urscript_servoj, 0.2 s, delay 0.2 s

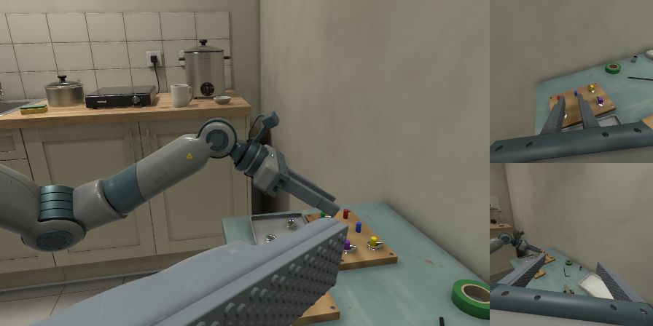R joints 31 22 -8 133 -130 74 7, 628 -113 1098, 72 66 -22, 66 -75 -6, 128. L joints 28 29 -2 91 -141 62 -10, 803 405 869, 82 -17 -55, -21 -98 0, 31. Torso joints 679. Camera 543 -151 1172, 15 93 -34, 99 -17 -2
servoj([0.5382, 0.3909, -0.1470, 2.3271, -2.2702, 1.2929, 0.1149]) # right
rq_move(0) # right
servoj([0.4939, 0.5020, -0.0293, 1.5867, -2.4615, 1.0787, -0.1740]) # left
rq_move(193) # left
set_torso([0.679])

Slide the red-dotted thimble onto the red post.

servoj([0.5372, 0.3909, -0.1472, 2.3268, -2.2707, 1.2921, 0.1142]) # right
servoj([0.4684, 0.5242, -0.0112, 1.4918, -2.3891, 0.9945, -0.2691]) # left
